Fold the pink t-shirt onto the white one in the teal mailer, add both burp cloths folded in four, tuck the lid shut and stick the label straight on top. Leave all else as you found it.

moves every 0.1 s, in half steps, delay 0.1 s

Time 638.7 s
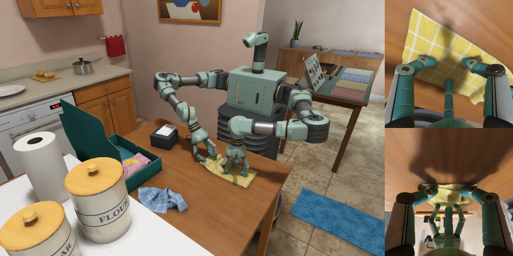C530 R518670477546582465585471543049t500467647i528516646m472516646e456597554 L545672453500600500408500462059t500538647i533481647m468481647e611604430

R496468506501498502500 L505480497
R502456504502500504500 L511476495i500499500m499500500
R514454497503500505500 L521478487
R526458489504500507500 L530484480
R538468483506500508500 L537490475
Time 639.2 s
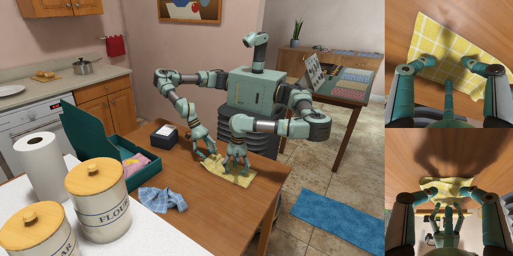C530 R518664477544583465586472543049t500467647i528516646m472516646e457592554 L546669452500600500408500462059t500538647i533481647m468481647e612602430

R545478478506500508500 L538494472
R547488474507500510500 L533498477
R548494471507500510500 L529500481
R548498471507500510500 L524502486
R546502472507500510500 L521504487
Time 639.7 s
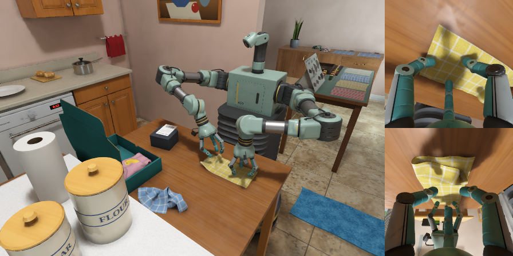C530 R526660472539587469587475542049t500467647i528516646m472516646e463586544 L553669447500600500408500462060t500538647i533481647m467481647e620601429

R546510475509500513500 L515508490
R540520478513500516500 L511510495
R530532485513500516500 L505512497
R520540490510500515500 L503512501
R510538497507500510500 L501510502
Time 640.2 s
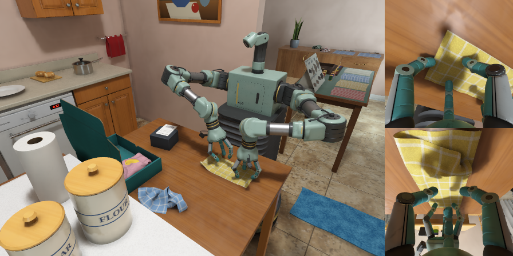C530 R534664467531592476589480540049t500467647i528516646m472516646e473583530 L556671445500600500407500462060t500538647i533481647m467481647e624602429

R504532500 L499508503
R501520502
hold
hold
hold
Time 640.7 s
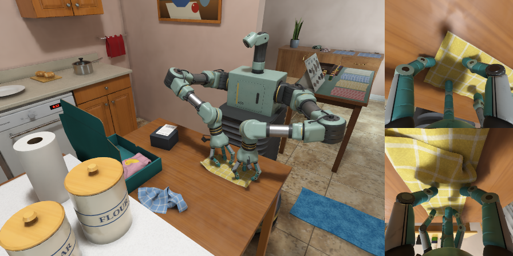C530 R535670466527594479590483540049t500467647i528516646m472516646e476585526 L556672445500600500408500462060t500538647i533481647m467481646e623603429

hold
R496498504
R490498507
R485498510
R479498513
R478498513
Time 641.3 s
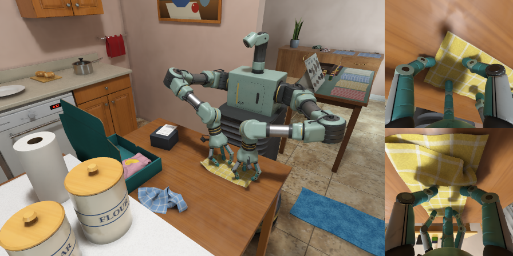C530 R534670467527594479590483540049t500467647i528516646m472516646e475585526 L556672445500600500408500462060t500538647i533481647m467481646e623603429

R476498514 Lm499500501
R477498516
R478498518e487496518
R476498519 L501500502
R478498518
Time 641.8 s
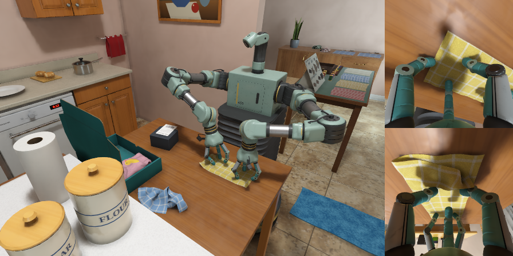C530 R529670470527594479590483540049t500467647i528516646m472516646e472585530 L556672445500600500408500462060t500538647i533481647m468481647e623603429

R478498518
R479498520
R479498520
R479498520 Lm498499500
R478498518
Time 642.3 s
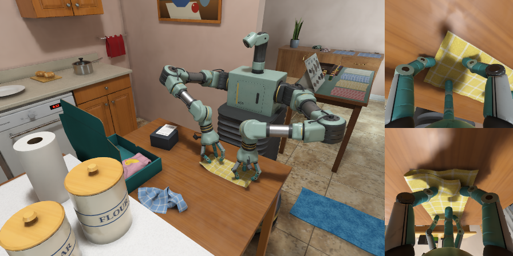C530 R524670473527594479590483540049t500467647i528517646m472516646e469584535 L556672445500600501408500462060t500538647i533481647m468481647e623603429

R479498517
R483498515
R487498513
hold
R496498506
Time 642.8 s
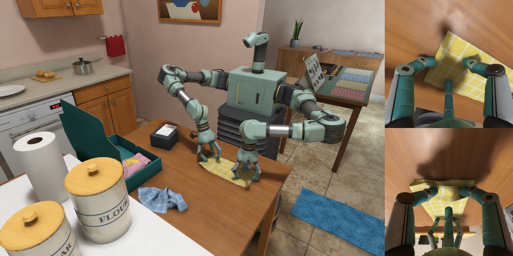C530 R520670476527594479590483540049t500467647i528516646m472516646e466584539 L556672445500600500408500462060t500538646i533481647m467481646e623603429

Lm498500501
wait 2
R496494504
R493490508
R487486515
R487482522
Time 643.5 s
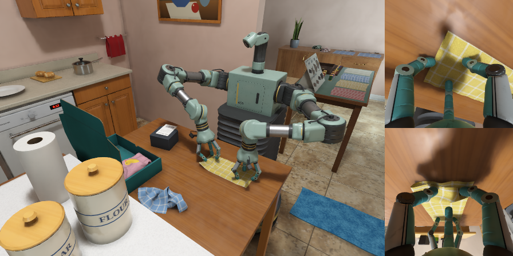C530 R520670477527594479590483540049t500467647i528516646m472516646e466584540 L556672445500600500408500462060t500538646i533481647m467481647e623603429

R485480528497500499500
R484480530496500497500
R487480531496500496500
R489482532497500495500
R492482533496500493500
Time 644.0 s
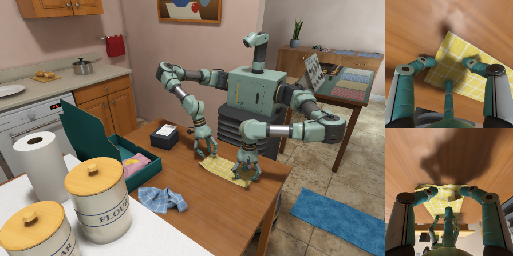C530 R516666482528593478590482540049t500467647i528516646m472516646e462582547 L556672445500600500408500462060t500538646i533481647m467481647e623603429

R496482533
R496484529496500496500
R501488524
R501492515
R502496508499500498500
